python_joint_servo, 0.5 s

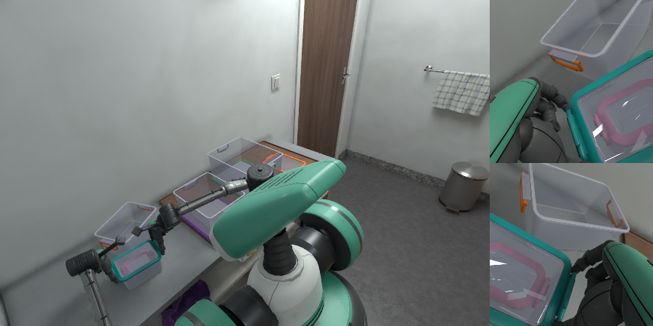R joints 105 13 -96 87 58 -74 90, 581 81 90, 1 15 -99, 99 -11 0, 46, tips 13 5 125, 15 88 127, 6 44 64, -10 41 57, -21 41 52. L joints 45 26 -6 100 37 -92 11, 601 248 86, -2 -16 -99, -99 10 0, 47, tips 13 -3 124, 14 -86 125, 6 -44 71, -10 -40 63, -21 -39 57. Torso joints 193. Base. Camera -162 307 866, 61 -58 -54, -71 -70 -6
right.servo_j([1.832, 0.227, -1.670, 1.525, 1.007, -1.285, 1.576])
right.gripper.move(0.046)
right.move_thumb(0.013, 0.005, 0.125)
right.move_index(0.015, 0.088, 0.127)
right.move_middle(0.006, 0.044, 0.064)
right.move_ring(-0.010, 0.041, 0.057)
right.move_little(-0.021, 0.041, 0.052)
left.servo_j([0.791, 0.458, -0.108, 1.738, 0.641, -1.607, 0.193])
left.gripper.move(0.047)
left.move_thumb(0.013, -0.003, 0.124)
left.move_index(0.014, -0.086, 0.125)
left.move_middle(0.006, -0.044, 0.071)
left.move_ring(-0.010, -0.040, 0.063)
left.move_little(-0.021, -0.039, 0.057)
torso.move(0.193)
base.move(0.000, 0.000, 0.000)

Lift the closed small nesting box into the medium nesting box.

right.servo_j([1.883, 0.227, -1.636, 1.520, 1.066, -1.318, 1.541])
right.gripper.move(0.031)
right.move_thumb(0.016, 0.014, 0.126)
right.move_index(0.016, 0.079, 0.127)
right.move_middle(0.006, 0.045, 0.063)
right.move_ring(-0.011, 0.042, 0.056)
right.move_little(-0.021, 0.042, 0.051)
left.servo_j([0.870, 0.459, -0.113, 1.734, 0.659, -1.678, 0.209])
left.gripper.move(0.031)
left.move_thumb(0.015, -0.019, 0.124)
left.move_index(0.016, -0.071, 0.124)
left.move_middle(0.006, -0.044, 0.065)
left.move_ring(-0.010, -0.041, 0.057)
left.move_little(-0.021, -0.041, 0.053)
torso.move(0.194)
